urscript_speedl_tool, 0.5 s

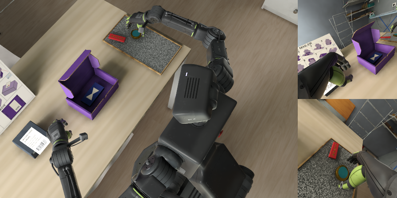R -11 1478 1084, -1 100 0, -83 -1 55, 77, tips 15 2 125, 21 94 126, 4 94 125, -13 96 122, -27 97 106. L -289 1354 487, 12 91 39, 60 25 -76, 21, tips 15 -29 124, 22 -65 125, 4 -65 125, -13 -65 122, -27 -68 109. Base. Camera 2306, 4 91 42, 100 -4 0

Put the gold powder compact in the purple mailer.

speedl(in_tool([0.000, 0.000, 0.048, 0.00, 0.00, 0.00]), a=5) # right
rq_move(39) # right
set_thumb([0.000, -0.003, 0.000]) # right
set_index([0.000, 0.000, 0.000]) # right
set_middle([0.000, 0.000, 0.000]) # right
set_ring([0.000, 0.000, 0.000]) # right
set_little([0.000, 0.000, 0.000]) # right
speedl(in_tool([0.000, 0.000, 0.000, 0.00, 0.00, 0.00]), a=5) # left
rq_move(198) # left
set_thumb([0.000, 0.000, 0.000]) # left
set_index([0.000, 0.000, 0.000]) # left
set_middle([0.000, 0.000, 0.000]) # left
set_ring([0.000, 0.000, 0.000]) # left
set_little([0.000, 0.000, 0.000]) # left
set_base([0.000, 0.000, 0.000])
